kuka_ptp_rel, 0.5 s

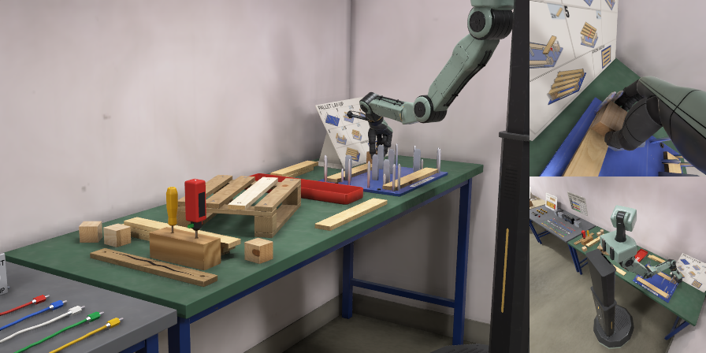R joints 7 35 60 -34 -79 68, 740 -184 917, 1 1 -100, 30 -96 0, 49, tips 19 20 149, 31 88 150, 8 88 150, -13 51 67. Torso joints 755. Base. Camera -1452 2140 1496, 77 -60 -21, -62 -79 0

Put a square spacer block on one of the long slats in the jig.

PTP_REL {A1 -0.14, A2 -0.12, A3 0.23, A4 -0.03, A5 -0.17, A6 0.06}
GRIP(56.1)
SET_thumb({thumb_x -1.6, thumb_y -21.4, thumb_z 2.1})
SET_index({index_x 1.0, index_y 13.6, index_z 1.6})
SET_middle({middle_x 0.4, middle_y 12.1, middle_z 2.2})
